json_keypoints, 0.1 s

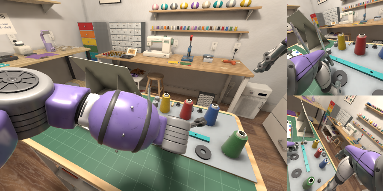R 402 -420 317, 0 0 -100, 100 0 0, 96, tips 15 -12 123, 21 106 124, 4 106 125, -13 107 122. L 484 -178 47, 10 -37 -92, -97 -23 -1, 36, tips 15 -12 111, 15 -82 113, 7 -43 74, -10 -40 66. Base. Camera 205 -18 432, 83 -16 -54, -19 -98 0
{"right": {"points": [402.5, -420.4, 436.7, 344.5, -420.5, 316.7, 460.5, -420.4, 316.7], "thumb": [15.0, -12.1, 123.1], "index": [21.1, 105.7, 124.2], "middle": [4.0, 106.3, 125.3], "ring": [-12.5, 106.7, 121.6]}, "left": {"points": [472.1, -133.2, 158.0, 456.2, -184.2, 47.0, 510.8, -171.6, 47.5], "thumb": [15.5, -11.5, 111.4], "index": [15.5, -81.9, 112.6], "middle": [6.6, -43.2, 73.8], "ring": [-10.3, -40.4, 65.7]}, "base": [0.0, 0.0, 0.000]}

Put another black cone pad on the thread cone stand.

{"right": {"points": [401.9, -420.3, 436.9, 343.9, -420.3, 316.9, 459.9, -420.2, 316.9], "thumb": [14.9, -12.0, 123.1], "index": [21.1, 105.6, 124.3]}, "left": {"points": [471.7, -133.9, 153.9, 456.0, -185.3, 42.9, 510.7, -172.6, 43.5], "thumb": [15.4, -11.4, 111.4], "index": [15.7, -82.1, 112.7], "middle": [6.6, -43.1, 74.7], "ring": [-10.3, -40.4, 65.8]}, "base": [-0.2, -0.1, 0.000]}
